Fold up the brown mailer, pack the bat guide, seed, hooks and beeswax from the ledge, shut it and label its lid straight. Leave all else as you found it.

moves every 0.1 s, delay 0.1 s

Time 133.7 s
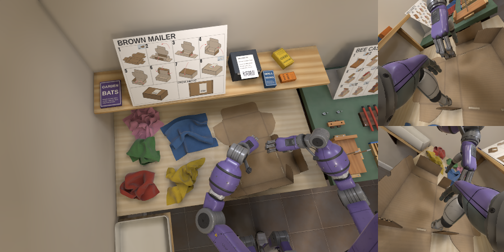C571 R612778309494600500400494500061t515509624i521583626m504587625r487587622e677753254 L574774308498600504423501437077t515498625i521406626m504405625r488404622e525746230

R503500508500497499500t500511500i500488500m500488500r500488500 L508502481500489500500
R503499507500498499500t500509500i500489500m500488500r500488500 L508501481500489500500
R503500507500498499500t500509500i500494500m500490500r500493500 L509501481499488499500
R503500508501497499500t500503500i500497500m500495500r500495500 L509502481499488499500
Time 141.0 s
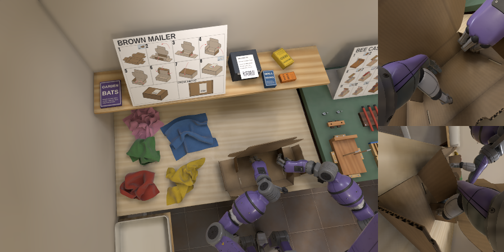C571 R624795302478572566405500468000t516540623i522553626m504553625r488552620e702767224 L590794286500600503503503400079t518498626i521406625m503401626r488405622e536769213

Rt504510497m500500501 L538478476508502500500t499506499m500501500e520506505
Rr500501500 L541485474509502500500t499507499e525509502
L531507479506501500500m500501500e516511492
Rm501498498r499501501 L515532487e502510481
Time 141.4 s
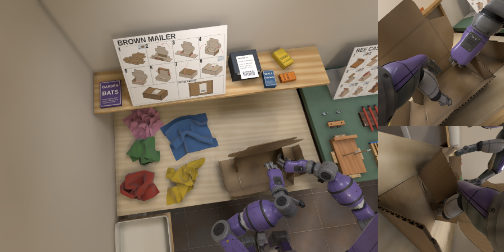C571 R624795302478572565405500468000t517540624i522553626m503554625r488552620e702767224 L603780278500599517500517401078t515499625i521407626m504405625r488405622e544771214

Ri499491497r500501501 L502528502
L495508519t501490502
L494495526t502486502
L496496521
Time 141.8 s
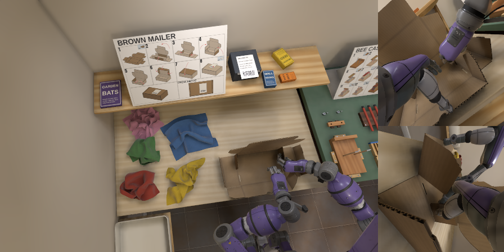C571 R624795302478572566405500468000t516539624i522553626m504552624r488553621e702767224 L608787275500598519499519402093t512513622i521406625m504406625r488405622e545773211

L497500515t505482503
L498503512t506480503
R499507498502501501500 L498505510t507477503
R499509497506503502500 Lt508475503
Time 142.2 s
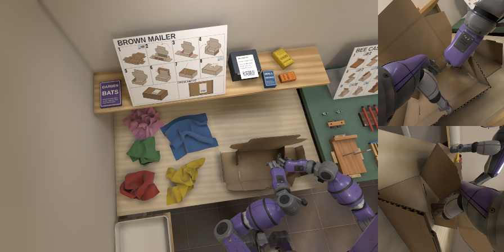C571 R624795303478572566405500469000t516537625i522553626m504552624r488553621e702767224 L607784280500598517499517402093t511514622i521406625m504406625r488405622e546772215

R499510496508504502500 Lt509473502
R498511496508505502500 Lt509471501
R497512496505504501500t500513495i499492497 Lt510471500
R499511499503503500500 Lt501498500
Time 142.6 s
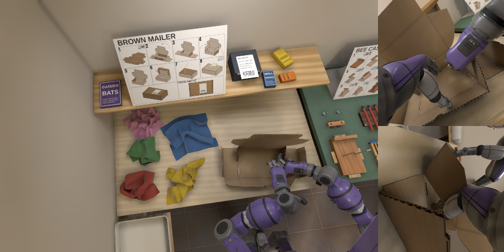C571 R624796302480564574403500474000t517537625i522552626m504552624r488553621e703769219 L607785282500598518499518402073t517494625i521406625m504406625r488405622e546771215

L500497494t497512501
L502494485t496506501i500501500m500501500r500501500
L492491480503505499500t497496500i500507500m500507500r500506500e481498489
L477489480506512499500t498496500i500512500m500512500r500512500e455490480
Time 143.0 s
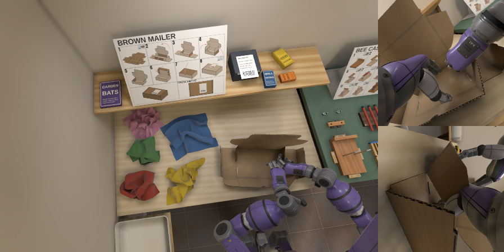C571 R625796302481564575403500476000t516538624i521553626m504552624r488553621e703769217 L607784279500598520499520402072t517493625i521406625m504406625r488406622e545772213

L466489480508516499500t499497500i500512500m500512500r500512500e440482470
L464490480508517499500i500499500m500499500r500505500e435473464
L464494483508517499500t500493499i500501500m500499500r500503500
L462498485508517498500t500499500i500503500m500504500r500502500
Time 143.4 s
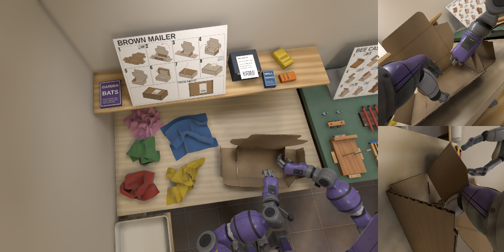C571 R625796302481564575403500476000t516538624i521553626m504552624r488553621e703769218 L596780271506595530480531407056t515488625i521418626m504417625r488418622e523765202

L461502485508517498500i500502500m500503500
L461504486508517498500t500501500m500501500r500501500
L461504487508516498500t500501500i500501500m500501500r500501500
L459504487508516498500t500495500i500504500m500502500
